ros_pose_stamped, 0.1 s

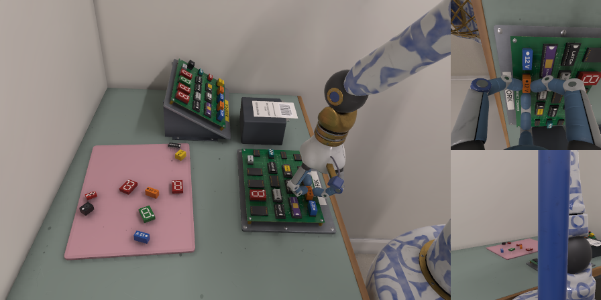R 317 -188 34, 6 -1 -100, 88 -46 6, 16, tips 0 -14 133, 13 9 131, -16 9 133. Base. Camera 526 374 594, -3 -78 -63, -100 -1 6
pose: {position: {x: 0.3166, y: -0.1876, z: 0.0339}, orientation: {x: 0.855, y: 0.517, z: 0.023, w: 0.020}}
gripper: {position: 0.0160}
thumb: {thumb_x: 0.0000, thumb_y: -0.0140, thumb_z: 0.1334}
index: {index_x: 0.0127, index_y: 0.0094, index_z: 0.1313}
middle: {middle_x: -0.0155, middle_y: 0.0092, middle_z: 0.1328}
base: {forward: 0.0000, left: 0.0000, turn_left: 0.000}

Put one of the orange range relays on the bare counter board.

pose: {position: {x: 0.3166, y: -0.1876, z: 0.0338}, orientation: {x: 0.855, y: 0.517, z: 0.023, w: 0.020}}
gripper: {position: 0.0165}
thumb: {thumb_x: 0.0000, thumb_y: -0.0150, thumb_z: 0.1334}
middle: {middle_x: -0.0156, middle_y: 0.0094, middle_z: 0.1327}
base: {forward: -0.0001, left: 0.0000, turn_left: 0.000}
